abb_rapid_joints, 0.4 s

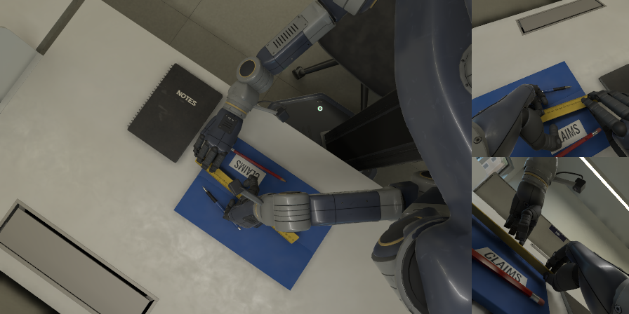R joints -43 -29 15 97 129 -26 -132, 351 -4 35, 51 52 -69, 40 56 72, 0, tips 16 40 124, 22 54 125, 4 51 125, -12 49 122, -27 50 109. L joints 23 -32 -37 124 -16 -74 60, 296 69 36, -2 -56 -83, -68 -60 42, 28, tips 16 -18 106, 16 -78 107, 6 -44 74, -10 -40 66, -21 -39 59. Torso joints 558. Camera 306 69 943, -2 -9 -100, -98 19 0
T_ROB_R: MoveAbsJ [-43.3,-29.2,14.9,97.1,129.3,-25.7,-131.6], vmax, fine, tool0;
T_ROB_R: g_MoveTo 0.0;
T_ROB_R: Set_thumb [15.8,40.0,123.7];
T_ROB_R: Set_index [21.6,54.2,125.1];
T_ROB_R: Set_middle [4.1,51.4,124.7];
T_ROB_R: Set_ring [-12.1,48.6,121.8];
T_ROB_R: Set_little [-27.4,50.3,109.4];
T_ROB_L: MoveAbsJ [23.1,-31.7,-36.8,124.3,-16.2,-73.9,60.4], vmax, fine, tool0;
T_ROB_L: g_MoveTo 28.1;
T_ROB_L: Set_thumb [16.2,-17.5,106.4];
T_ROB_L: Set_index [15.9,-77.7,107.5];
T_ROB_L: Set_middle [6.2,-43.6,74.1];
T_ROB_L: Set_ring [-9.5,-39.9,65.6];
T_ROB_L: Set_little [-21.1,-39.4,59.3];
Set_torso [558.4];

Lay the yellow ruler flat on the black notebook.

T_ROB_R: MoveAbsJ [-56.8,-34.9,20.9,107.1,123.9,-11.7,-117.9], vmax, fine, tool0;
T_ROB_R: Set_thumb [16.6,54.2,117.9];
T_ROB_R: Set_index [20.2,46.3,122.3];
T_ROB_R: Set_middle [4.5,46.8,122.1];
T_ROB_R: Set_ring [-11.7,46.3,120.9];
T_ROB_R: Set_little [-27.5,50.7,109.5];
T_ROB_L: MoveAbsJ [22.9,-28.2,-45.5,135.4,-22.0,-88.6,63.8], vmax, fine, tool0;
T_ROB_L: Set_thumb [16.2,-17.4,106.7];
T_ROB_L: Set_index [16.1,-76.5,107.2];
T_ROB_L: Set_middle [6.2,-43.5,74.3];
T_ROB_L: Set_ring [-9.6,-40.0,65.6];
T_ROB_L: Set_little [-21.3,-39.8,58.9];
